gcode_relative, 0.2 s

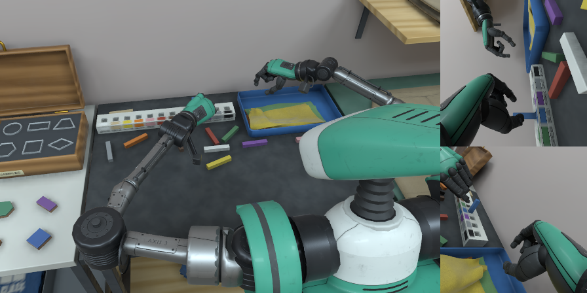R 724 29 903, 31 36 -88, 56 68 48, 17, tips 15 24 124, 15 69 126, 6 43 74, -10 40 66, -21 39 59. L 669 246 882, 85 5 -53, -25 92 -31, 14, tips 15 -26 125, 15 -68 125, 6 -43 74, -10 -41 66, -21 -39 60. Base. Camera -183 343 1593, 69 -13 -72, -18 -98 1

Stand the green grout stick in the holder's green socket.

T2 G91 G1 X-4.3 Y-3.6 Z1.6 A-5.0 B2.7 C4.4 S14.3
